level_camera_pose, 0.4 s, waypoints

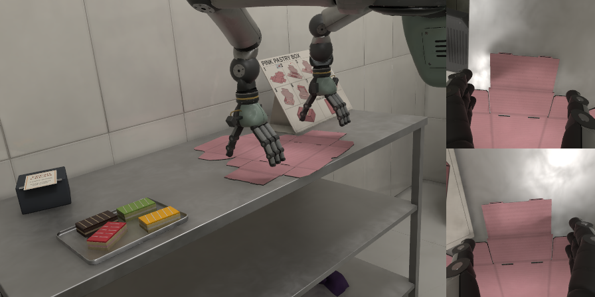R 307 354 1399, 0 100 0, 77 0 -64, 126, tips 0 -80 143, 23 78 144, 0 78 144, -23 78 144. L 44 354 1079, 0 100 -1, -77 1 63, 126, tips 0 80 143, 23 -78 144, 0 -78 144, -23 -78 144. Base. Camera 1214, -3 29 96, 99 10 0
R577588600500600500577500436126t500500500i500500500m500500500r500500500 L511589520500600499423501563126t500500500i500500500m500500500r500500500 B500500500

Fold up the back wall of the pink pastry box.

R577599601500600500576500435126t500500499 L510599521500600499423501563126
